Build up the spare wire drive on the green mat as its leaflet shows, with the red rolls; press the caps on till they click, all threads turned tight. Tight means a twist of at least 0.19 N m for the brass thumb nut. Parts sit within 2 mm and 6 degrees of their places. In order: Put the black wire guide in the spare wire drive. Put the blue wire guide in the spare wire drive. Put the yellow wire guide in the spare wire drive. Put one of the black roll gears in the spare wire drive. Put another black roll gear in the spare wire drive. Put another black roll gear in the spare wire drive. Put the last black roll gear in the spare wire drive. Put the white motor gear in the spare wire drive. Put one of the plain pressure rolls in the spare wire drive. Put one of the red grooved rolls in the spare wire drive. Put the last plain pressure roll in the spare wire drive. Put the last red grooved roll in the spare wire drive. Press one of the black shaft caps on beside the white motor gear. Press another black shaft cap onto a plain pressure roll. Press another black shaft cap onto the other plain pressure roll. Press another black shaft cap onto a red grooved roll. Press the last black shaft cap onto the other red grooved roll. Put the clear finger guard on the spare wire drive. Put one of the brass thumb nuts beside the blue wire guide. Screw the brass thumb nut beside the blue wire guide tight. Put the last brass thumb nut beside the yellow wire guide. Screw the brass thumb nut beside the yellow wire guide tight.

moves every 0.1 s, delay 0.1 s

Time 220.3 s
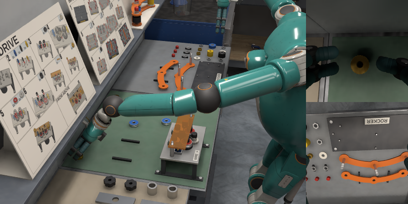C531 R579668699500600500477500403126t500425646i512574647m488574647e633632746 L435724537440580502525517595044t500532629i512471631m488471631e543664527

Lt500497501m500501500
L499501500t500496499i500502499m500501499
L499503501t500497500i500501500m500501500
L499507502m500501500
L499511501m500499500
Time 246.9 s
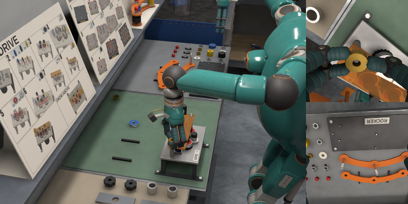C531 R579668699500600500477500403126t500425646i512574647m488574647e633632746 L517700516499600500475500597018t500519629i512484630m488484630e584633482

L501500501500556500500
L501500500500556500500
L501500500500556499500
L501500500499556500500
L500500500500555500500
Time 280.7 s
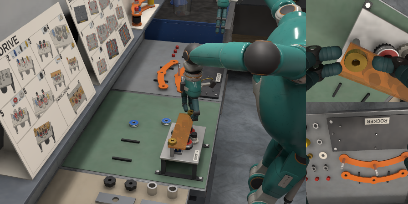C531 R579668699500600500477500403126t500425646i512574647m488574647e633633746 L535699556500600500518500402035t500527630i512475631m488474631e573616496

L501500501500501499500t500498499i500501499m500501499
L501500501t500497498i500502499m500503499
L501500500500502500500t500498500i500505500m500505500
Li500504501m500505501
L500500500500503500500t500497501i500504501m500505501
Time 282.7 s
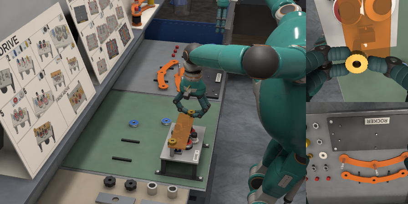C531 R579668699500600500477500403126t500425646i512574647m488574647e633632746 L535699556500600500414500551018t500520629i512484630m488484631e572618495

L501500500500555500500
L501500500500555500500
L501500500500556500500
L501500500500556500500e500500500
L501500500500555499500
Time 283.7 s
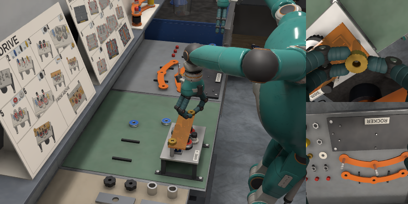C531 R579668699500600500477500403126t500425646i512574647m488574647e633633746 L536699556500600500588500548018t500520629i512484631m488484631e572620494

L501500499500555499500
L500500499500555499500e500499500
L500500499500555500500
L500500499500555500500
L500500499500552500500
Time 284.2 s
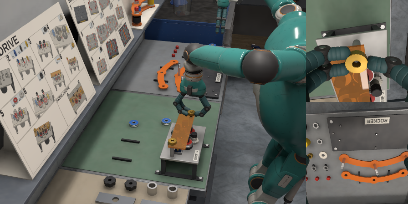C531 R579668699500600500477500403126t500425646i512574647m488574647e633632746 L536699556500600500585500448018t500519629i512484631m488484631e572621494

L500500499500532500500
Lt500494498i500504498m500505498
hold
hold
L500500499500496499500t500497499i500502499m500503499
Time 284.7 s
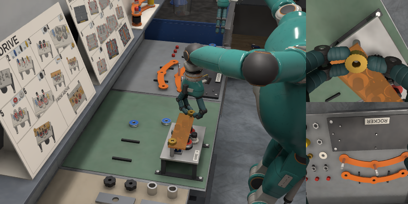C531 R579668699500600500477500403126t500425646i512574647m488574647e633632746 L536699556500600500560500420018t500519630i512484631m488484631e572622493

L500500499501491499500t500500499i500501500m500501500
L500500499500481500500t500502500i500499500m500499500e502495499
L500500499500470500500t500503500i500497500m500498500
L500500499500458500500t500504500i500496500m500497499
L500500499500448500500t500505500i500494500m500494499
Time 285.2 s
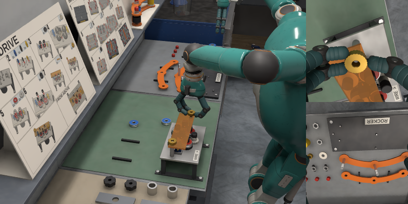C531 R579668699500600500477500403126t500425646i512574647m488574647e633633746 L536699556501600500584499446023t500522630i512482631m488481632e572621493

L500500500500445500500t500503500i500494500
L500500501500444500500t500501500i500496500m500497500e500496501
L500500501499444500500i500499500
L500500501499444500500
L500500500500444500500
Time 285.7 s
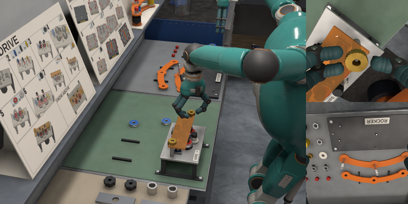C531 R579668699500600500477500403126t500425646i512574647m488574647e633633746 L536699556501600500589499546032t500525629i512476631m488477631e572620494

L499500500500444500500e500496501
L499500500500444500500
L500500500499444500500
L501500500499445500500
L500500500500445500500e500496501
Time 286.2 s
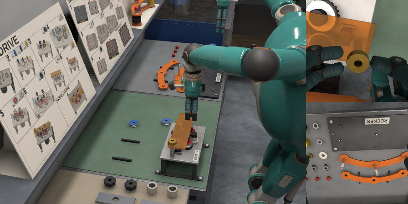C531 R579668699500600500477500403126t500425646i512574647m488574647e633633746 L536699556501600500503500600031t500525630i512476631m488477631e572620494

L499500500500444500500
L500500500499444500500
L500500500499444500500
L500500500500444500500e500496501
L500500500500444500500
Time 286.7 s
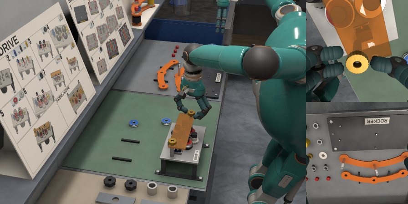C531 R579668699500600500477500403126t500425646i512574647m488574647e633633746 L535699556501600500414501552031t500525630i512476631m488477631e572619495

L500500500499443500500
L500500500499444500500
L500500500500444500500e500497500
L500500500500444500500
L500500500500444500500
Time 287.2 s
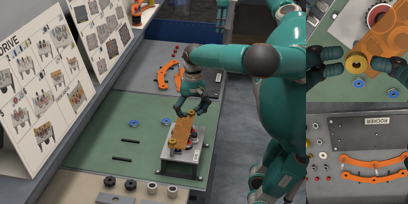C531 R579668699500600500477500403126t500425646i512574647m488574647e633632746 L536699556501600500414501449031t500525630i512476631m488477631e573617495

L501500500499445500500e500496501
L500500500499444500500
L500500500500444500500
L501501499500448500500e500498500
L500500500500467500500
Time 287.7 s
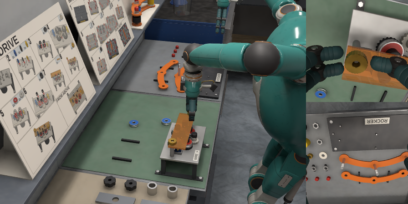C531 R579668699500600500477500403126t500425646i512574647m488574647e633632746 L536700556501600500501500400031t500525630i512476631m488477631e573616496

hold
L500500500
L500500500500500500500
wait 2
Lt500495500i500505500m500504500
L500500500500501501500m500505500
Lt500495500i500505500m500505500
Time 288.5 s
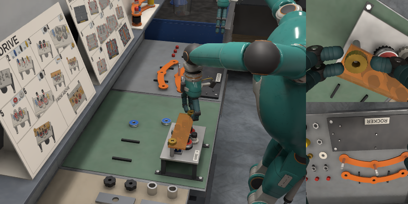C531 R579668699500600500477500403126t500425646i512574647m488574647e633632746 L536699556501600500521500402030t500524630i512477631m488477631e573615496

L500499500500501500500t500497500i500505500m500505500
L500499500500502500500t500502500i500501500m500501500
L500500500500504500500t500500499i500502499m500502499
L500500500500507500500t500498498i500503498m500503498
L500500500500511500500t500496497i500504497m500504497
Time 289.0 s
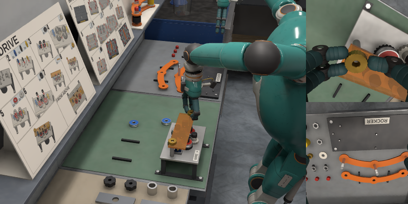C531 R579668699500600500477500403126t500425646i512574647m488574647e633632746 L536699556500600500517500401022t500521630i512482631m488482631e573616496

L500500500500520500500
L500500500500530500500t500496499i500504499m500504499
L500499500500541500500e500499499
L500499500500550500500
L500500500500555500500
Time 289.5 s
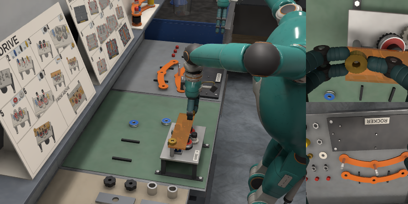C531 R579668699500600500477500403126t500425646i512574647m488574647e633632746 L536699556500600500470500405019t500519629i512484630m488483630e573616495

L500500500500555500500t500495498m500504498
L500500500500555500500t500495497i500504498m500505498e499500499
L500500500500556500500t500494497
L500500500500556500500t500494497i500505498m500506497
L501500500500556500500m500506498e499501499
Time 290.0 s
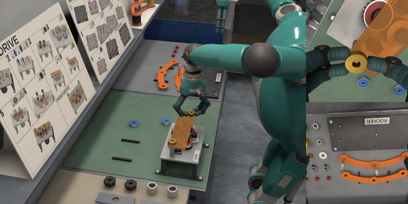C531 R579668699500600500477500403126t500425646i512574647m488574647e633632746 L535700556500600500402500478018t500519629i512484630m488484630e572617495

L501500500500555500500
L501500500500555500500
L501500500500556500500e500501498
L501500500500555501500
L501500500500555500500
